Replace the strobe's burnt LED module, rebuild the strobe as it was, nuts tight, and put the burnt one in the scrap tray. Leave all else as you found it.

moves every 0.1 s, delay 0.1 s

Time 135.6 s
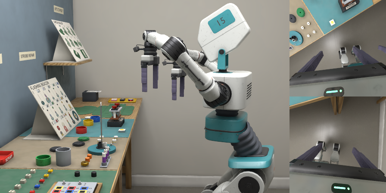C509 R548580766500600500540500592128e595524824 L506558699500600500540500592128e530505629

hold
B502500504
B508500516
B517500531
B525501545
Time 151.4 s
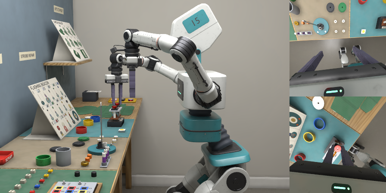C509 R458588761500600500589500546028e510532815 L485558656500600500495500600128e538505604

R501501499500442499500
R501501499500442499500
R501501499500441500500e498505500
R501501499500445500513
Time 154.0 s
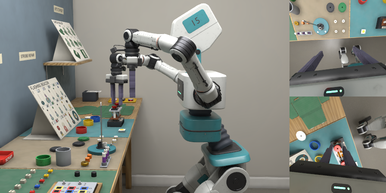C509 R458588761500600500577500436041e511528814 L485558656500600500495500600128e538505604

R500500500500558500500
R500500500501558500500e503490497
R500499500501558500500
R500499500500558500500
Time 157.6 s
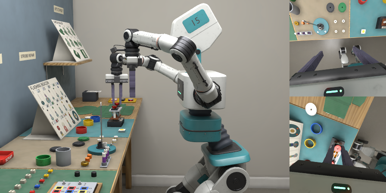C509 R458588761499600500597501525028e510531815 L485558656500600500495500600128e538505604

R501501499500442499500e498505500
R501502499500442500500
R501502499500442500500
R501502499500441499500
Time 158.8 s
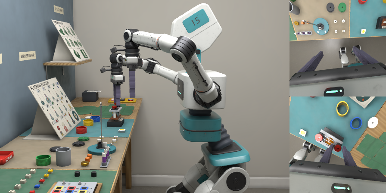C509 R459588761500600500469500595041e508536815 L485558656500600500495500600128e538505604

hold
R500500500500525500500
R500500500500550500500
R500499500500557500500e503493500
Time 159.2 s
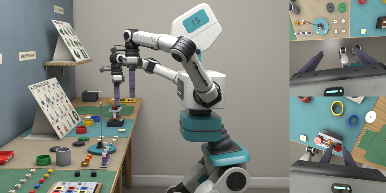C509 R459588761500600500495500600041e508536815 L485558656500600500495500600128e538505604

R500499500500558500500
R499499500500558500500
R500500500500558500500
R500500500500558500500e503492499
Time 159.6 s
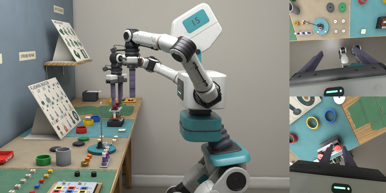C509 R458588761500600500581500559041e509533815 L485558656500600500495500600128e538505604

R500500501500558500500
R500499500500558500500
R500500500500558500500
R500500500500558500500e503492499
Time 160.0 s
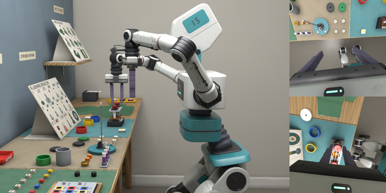C509 R458588761500600500597500475041e510530815 L485558656500600500495500600128e538505604

R500500500500558500500
R500500500500558500500
R500500500500558500500e504491498
R500500500500558500500
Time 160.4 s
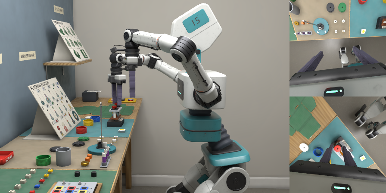C509 R458588761500600500551499414041e511528814 L485558656500600500495500600128e538505604

R500499500501558500500
R500500500501558500500
R500500500500558500500e504489497
R500500500500558500500
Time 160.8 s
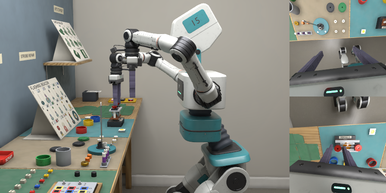C509 R458588761500600500455500411041e513522813 L485558656500600500495500600128e538505604

R500500500500558500500
R500500500500557500500
R500499500501557500500e504489494
R500500500501558500500
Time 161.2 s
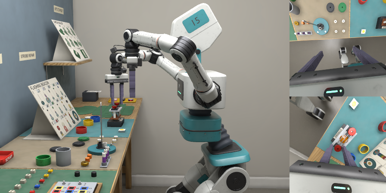C509 R458588761500600500406500467041e514520812 L485558656500600500495500600128e538505604

R500500500500554500460
R500500500500534500500
hold
hold
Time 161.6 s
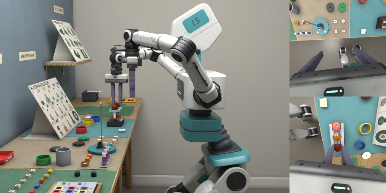C509 R458588761500600500404500530029e515516809 L485558656500600500495500600128e538505604

hold
hold
R500500500500475500500
R500500500500451500500e498507505
R500500500500443500500
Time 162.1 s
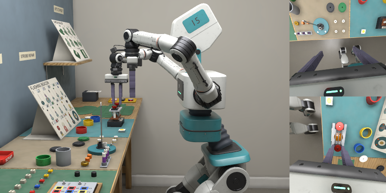C509 R458588761500600500400500504028e515517810 L485558656500600500495500600128e538505604

R500500500500442500500
R500500500499442500500
R500500500499442500500e498508504
R500500500500442500500
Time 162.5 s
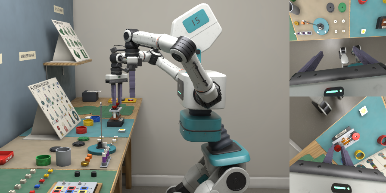C509 R458588761500600500442500418028e513522813 L485558656500600500495500600128e538505604

R500500500500442500500
R500500500500442500500
R500500500500442500500
R500500500500442500500e498506502
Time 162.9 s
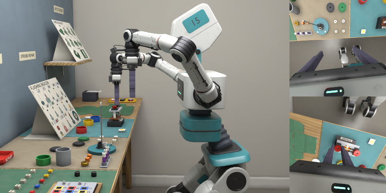C509 R458588761500600500516500401028e512525814 L485558656500600500495500600128e538505604

R500500500500442500500
R500500500500442500500
R500501500500442500500
R500501499500442500500e498504500
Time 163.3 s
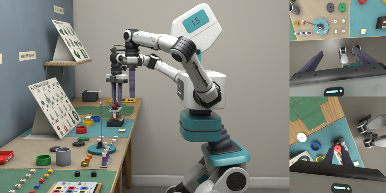C509 R458588761500600500592500460028e511530815 L485558656500600500495500600128e538505604

R500501499500442500500
R500501499500442500500
R500501500500442500500
R500501500500442500500
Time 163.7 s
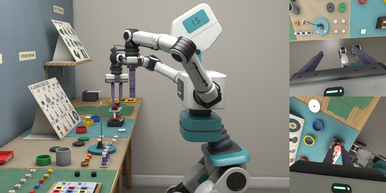C509 R458588761500600500593500535028e510531815 L485558656500600500495500600128e538505604

R500501500500442500500e498504500
R500501499500442500500
R500501499500442500500
R500501500500441500500
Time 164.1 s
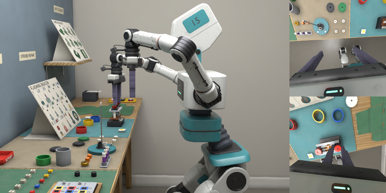C509 R458588761500600500532500595028e509534815 L485558656500600500495500600128e538505604

R500501500500445500513e498505500
R500501500500467500500
R500501500500489500500
hold
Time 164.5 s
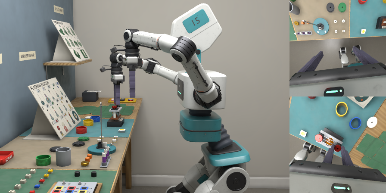C509 R458588761500600500470500595030e508536815 L485558656500600500495500600128e538505604

hold
hold
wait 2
R500500500500524500500
R500500500500549500500e501495499
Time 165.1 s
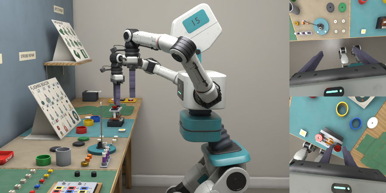C509 R458588761500600500474500597041e508536815 L485558656500600500495500600128e538505604

R501500500500558500500
R500499500500558500500e503491499
R500500500500558500500
R500499499500558500500
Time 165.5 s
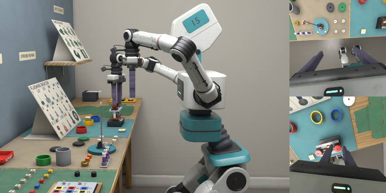C509 R458588761500600500557500582041e509534815 L485558656500600500495500600128e538505604

R500500500500558500500
R500500500500558500500
R500500500500558500500e503492499
R500500500500558500500
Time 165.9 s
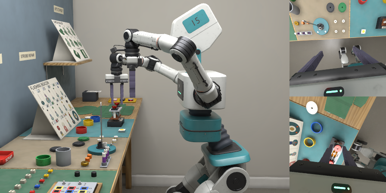C509 R458588761500600500600500508041e510532815 L485558656500600500495500600128e538505604

R500499500500558501500
R500500500500558501500e504491499
R500500500500558500500
R500500500500558500500
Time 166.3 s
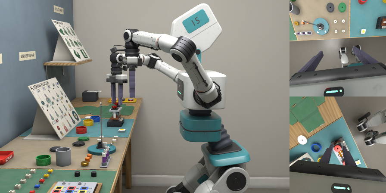C509 R458588761500600500569500427041e511528814 L485558656500600500495500600128e538505604

R500500500500558500500
R500500500500557500500e504491498
R500499500500557500500
R500499500500558500500
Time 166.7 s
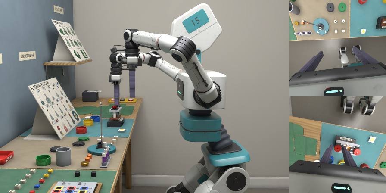C509 R458588761500600500488500401041e512525813 L485558656500600500495500600128e538505604

R500500500500558500500
R500500500500558500500e504489496
R500500500501558500500
R500500499500558500500
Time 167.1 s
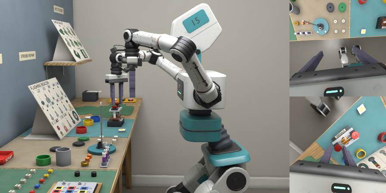C509 R458588761500600500415500447041e514521812 L485558656500600500495500600128e538505604

R500500500500558500500
R500500500500554500460e505488494
R500500500500533500500
R500499500500511500500
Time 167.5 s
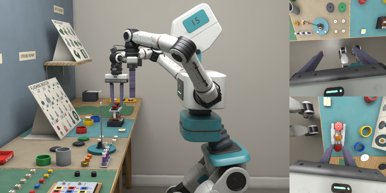C509 R458588761500600500403500525041e515516810 L485558656500600500495500600128e538505604

hold
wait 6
R501500500
hold
hold
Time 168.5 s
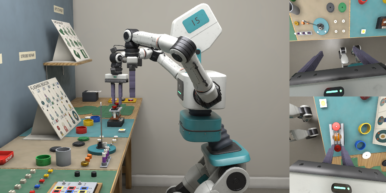C509 R458588761500600500404500529029e516515809 L485558656500600500495500600128e538505604

R501499500500476500500
R501499500500451500500
R500499500500443500500
R500499500500442500500
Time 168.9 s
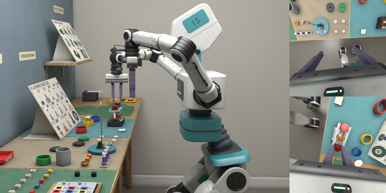C509 R459588761500600500402500482029e515518811 L485558656500600500495500600128e538505604

R500500500500442500500e497508504
R500500500500442500500
R500500500500442500500
R500500500500442500500
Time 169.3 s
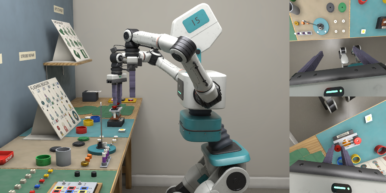C509 R459588761500600500462500408029e513523813 L485558656500600500495500600128e538505604

R499500500500442500500e498507502
R499500499500442500500
R499500499500442500500
R500500499499442500500
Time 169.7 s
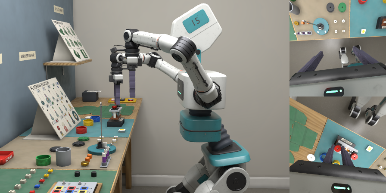C509 R459588761500600501537501407029e512526814 L485558656500600500495500600128e538505604

R500500499499442500500e498506502
R500500499500442500500
R500500499500442500500
R500500499500441499500
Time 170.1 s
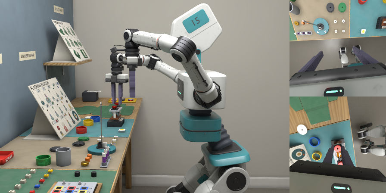C509 R459588762500600500598500481029e511530815 L485558656500600500495500600128e538505604

R500500498500441499500e497506500
R501500498500442500500
R501500499499442500500
R501500499499442499500e498505500
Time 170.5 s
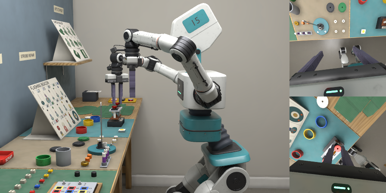C509 R459587761499600500576501564029e509533816 L485558656500600500495500600128e538505604

R500500499500442499500
R500500499500442500500
R501500499500442500500
R501500499500446500500e499502500
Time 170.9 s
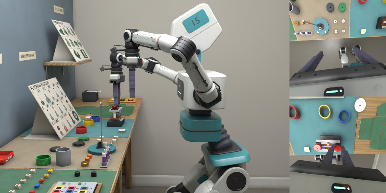C509 R459587761500600500499500600029e508536815 L485558656500600500495500600128e538505604

R500497499500466500500
R500493499
R501491500
R501491500500500500500
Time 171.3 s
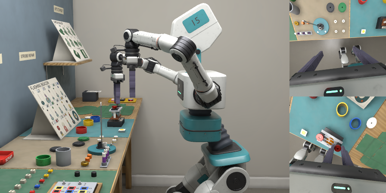C509 R459586761500600500469500595029e508535815 L485558656500600500495500600128e538505604

hold
hold
R499500500
hold
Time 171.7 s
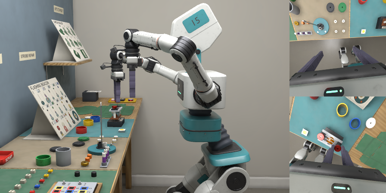C509 R459584761500600500469500595029e508534815 L485558656500600500495500600128e538505604

R500500500
hold
R500499501
R500493502
R500487504500501500500
R501489504500509500500
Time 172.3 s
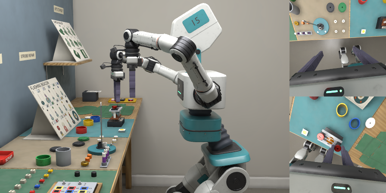C509 R459583762500600500469500595029e508534815 L485558656500600500495500600128e538505604

R501495504500519500500
R500498505500532500500
R500498507500542500500
R501499509500548500500e507494505
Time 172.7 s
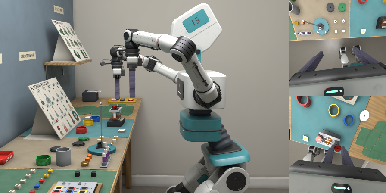C509 R459579764500600500498500600029e509533815 L485558656500600500495500600128e538505604

R501501510500550500500e508494506
R501502511500551500500e507497506
R501503510500551500500e507498506
R501503509500550500500e507498506
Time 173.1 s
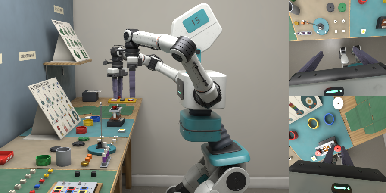C509 R459580769500600500574500567029e513530818 L485558656500600500495500600128e538505604

R501504508500548500500e506499505
R500504506500540500500e505499504
R500504505500530500500
R501509507500524500500
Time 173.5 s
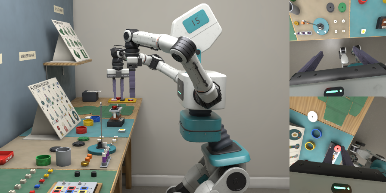C509 R460581771500600500599500514029e515530820 L485558656500600500495500600128e538505604

R501519510500523500500
R501532510500528500500
R501541509500534500500
R500546508500537500500
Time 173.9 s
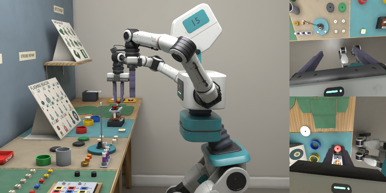C509 R460592776500600500595500467029e517535824 L485558656500600500495500600128e538505604

R501545508500535500500e504512508
R501536505500523501500
R500525502500510501500
R500518500
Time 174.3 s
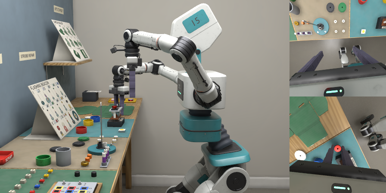C509 R460610778500600500573500431029e518540827 L485558656500600500495500600128e538505604

R500513501
R500507500
hold
R500501500
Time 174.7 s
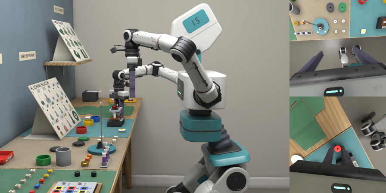C509 R460614779500600500572500431029e518541827 L485558656500600500495500600128e538505604

hold
R500501500500500500512
hold
hold
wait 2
